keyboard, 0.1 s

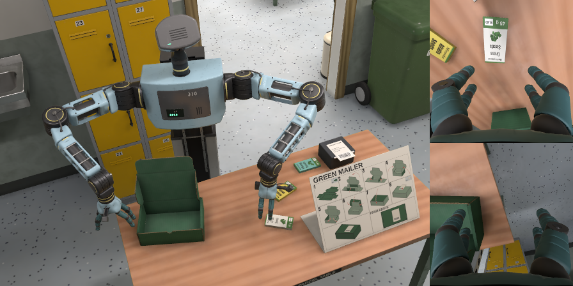R -480 1286 1059, 0 100 0, -100 0 -5, 112, tips 19 -66 131, 19 65 131, -19 66 131, -19 -66 131. L 96 1310 1119, -5 100 0, -20 -1 -98, 87, tips 18 51 131, 19 -52 131, -19 -54 131, -19 51 131. Base. Camera 2223, -5 65 75, 100 8 0

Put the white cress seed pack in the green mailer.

L> d9 f3 w1 x7 middle 0 1 0
